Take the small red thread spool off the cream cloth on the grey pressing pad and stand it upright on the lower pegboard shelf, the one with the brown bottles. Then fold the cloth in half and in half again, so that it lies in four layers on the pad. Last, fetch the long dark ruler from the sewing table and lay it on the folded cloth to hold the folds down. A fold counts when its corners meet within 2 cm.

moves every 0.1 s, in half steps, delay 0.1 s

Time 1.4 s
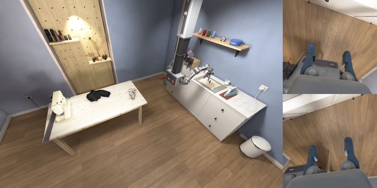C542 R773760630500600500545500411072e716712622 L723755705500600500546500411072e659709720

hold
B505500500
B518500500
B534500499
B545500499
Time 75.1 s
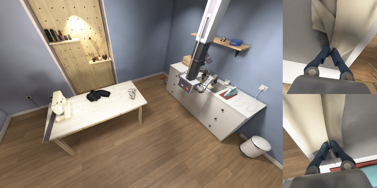C542 R835807655506600503589493545002e780738612 L810807704505600503411506455002e742741689

R512382506514500472500 L512382506514500470500
R518380508514500470500 L518378508516500470500
R522380512516500468500 L522378510518500468500
R530380516516500466500 L530380514518500466500
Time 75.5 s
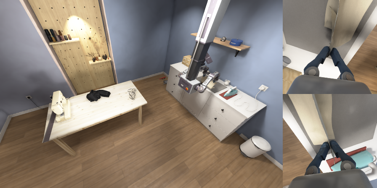C542 R837788656521597511587476544002e774728609 L812788705521597511413524456002e736730686

R536382518518500466500 L536382518518500466500
R544384522518500466500 L544384522516500466500
R550388524518500466500 L550386526516500466500
R552392526516500466500 L552392526516500466500
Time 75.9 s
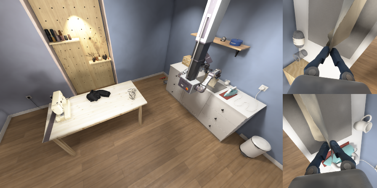C542 R843769660539590520580456541002e770724608 L818769708539590520420544459002e733727684

R550400524516500468500 L550400526516500468500
R542416522514500472500 L542416522514500472500e522526498
R534434516510500478500 L534434516512500478500e522528500
R524456512506500484500 L524456512508500486500e518524500
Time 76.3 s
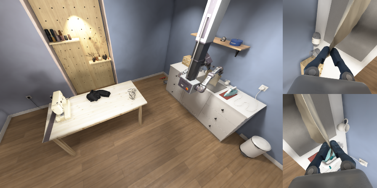C542 R850754663553580527572440536002e772726609 L826753712553580527428560464002e736730684

R514474506504500490500 L514474508e512516500
R508488504 L508488504502500496500e506508500
Le502502500
hold
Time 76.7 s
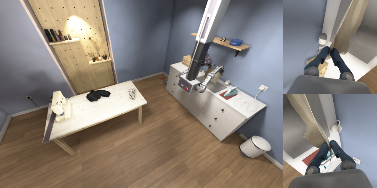C542 R853749665557577529568436535002e772727610 L828749713557577529431564465002e738732684

hold
hold
hold
hold
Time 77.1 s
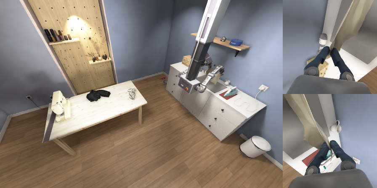C542 R853749665557577529568436535002e772727610 L828749713557577529432564465002e737732684

hold
hold
hold
hold
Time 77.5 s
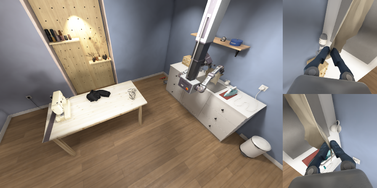C542 R853749665557577529568436535002e772727610 L828749713557577529432564465002e737732684

hold
hold
hold
hold
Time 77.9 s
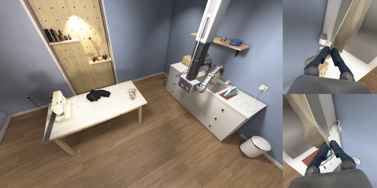C542 R853749665557577529568436535002e772727610 L828749713557577529432564465002e737732684

R500504500 L500504500
R502508502 L502508502
R504522502500500502500 L504522502500500502500
R506536502498500504500 L506536504498500504500
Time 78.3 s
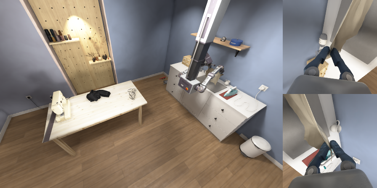C542 R853750665557577529568436535002e772727610 L828750713557577529432564465002e737732684

R498554498496500510500 L498554498496500508500
R486564494492500514500 L486564492492500514500
R468570486490500520500 L468570484490500520500
R454572478488500524500 L454572478488500524500
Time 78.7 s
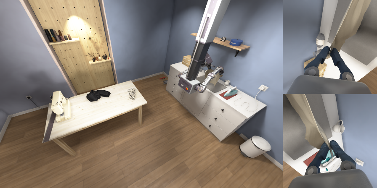C542 R852758664553580527571440536002e773727610 L828758713553580527428560464002e737731684

R442570472488500526500 L442570472488500526500
R436570468486500528500 L436568466486500526500
R430566466486500528500e486474476 L430566464486500526500
R428564464486500528500e488478476 L428564464486500528500
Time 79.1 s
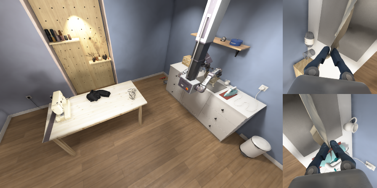C542 R843769660542588521579453540002e769723607 L819769709542588521421547460002e732725684

R426562462486500528500 L426562462486500528500
R424560462486500528500 L426560462486500528500
R422556460486500526500 L422556462486500526500e476480514
R420552460486500526500 L422552460488500526500e476482516
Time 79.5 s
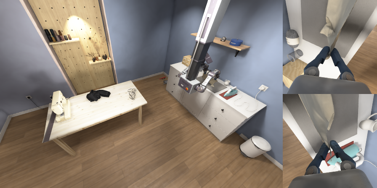C542 R832779654528595515585468543002e767719603 L807779703528595514416532457002e727721685

R418546458486500526500 L418546460488500526500e472480516
R416542458488500526500 L416542458488500526500
R416540458488500526500 L414540456488500524500
R416538460488500524500 L416538458488500524500
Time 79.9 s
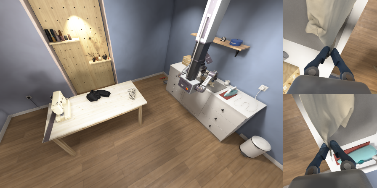C542 R819787647515598508588483544002e764716599 L794787696515598508412517455002e723718688

R426536464488500524500 L426536464488500524500
R442534470488500522500 L442534472488500524500
R476528488490500522500 L476528488488500522500
R510522504490500520500 L508522504490500520500
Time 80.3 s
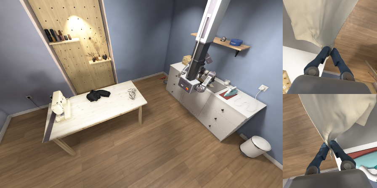C542 R807793642503600501589497545002e764715598 L783793690503600502411504455002e721717690

R536516516492500516500 L534516518492500516500
R546512522494500512500 L546512524494500514500
R538508520496500508500 L540508520
R526506514 L526506512496500506500
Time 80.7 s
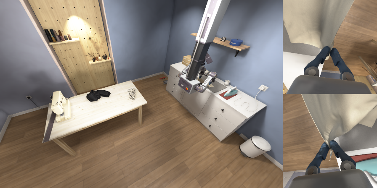C542 R812796644494600497589507545002e770721603 L787795693494600497411493455002e729723689

R514502508 L514502506498500502500
hold
R502500500
hold
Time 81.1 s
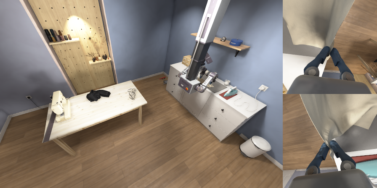C542 R814796645492600496589508545002e771723604 L790796694492600496411491455002e731725689

hold
hold
hold
hold
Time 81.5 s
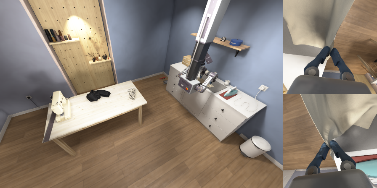C542 R815796645493600496589508545002e771723604 L790796694492600496411491455002e731725689

hold
R502496502 L502498502502500498500
R506490504502500496500 L506492504502500496500
R516478508506500490500 L516478508506500490500
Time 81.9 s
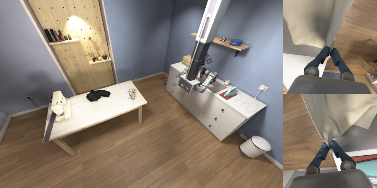C542 R815796645493600496589508545002e771723604 L790796694493600496411492455002e730725689

R526464512508500482500 L526462514508500482500
R538448518512500476500 L538446518512500474500
R546436522514500470500 L546436522514500470500
R550430526516500468500 L552430526516500468500
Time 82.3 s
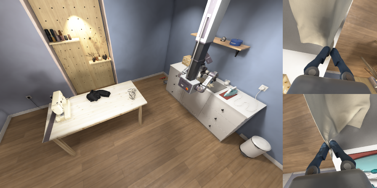C542 R819790647502600501589498545002e769721604 L794790696502600501411503455002e728722687

R554428528516500468500 L554430526516500468500
R554432528516500468500 L554434528516500470500
R556436528516500470500 L554436528516500472500
R556440528514500472500 L556438528514500472500
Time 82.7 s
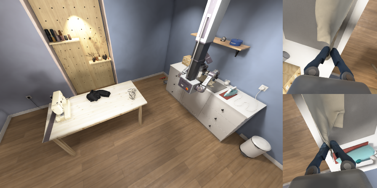C542 R827779652519598510587478544002e767719604 L803779701519598510413522456002e728721685

R554442526512500474500 L556440528514500474500
R550446524512500476500 L550446526512500476500
R544452522510500480500 L542454520510500480500
R532466516508500484500 L530468514508500484500
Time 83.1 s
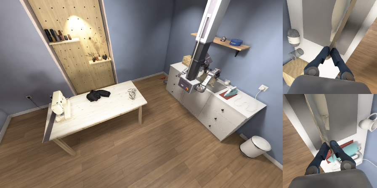C542 R836769656533593516583464542002e767720605 L811769705532593517417536458002e729723684

R520480510 L520480510
L510490506
hold
hold
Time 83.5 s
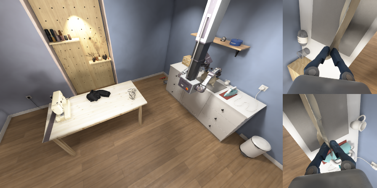C542 R839766658537591519581458541002e768721606 L814766707537591519419542459002e730723683

hold
hold
hold
hold
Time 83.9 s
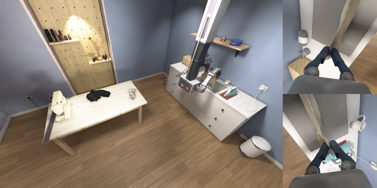C542 R839766658538591519581458541002e768721606 L814766707537591519419542459002e730723683

hold
hold
hold
hold
